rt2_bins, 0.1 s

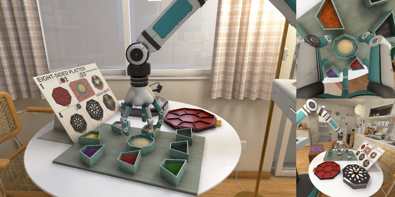R 611 127 833, 0 0 -100, -15 99 0, 108, tips 0 -62 147, 59 -19 147, 37 50 147, -37 50 147, -59 -19 147. Base. Camera 385 729 1138, 30 -91 -30, -95 -30 -2

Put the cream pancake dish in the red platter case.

0 128 128 125 127 126 126 79 128 128 128 128 128 128 128 128 128 128 128 128 128 128 128 128 128 128
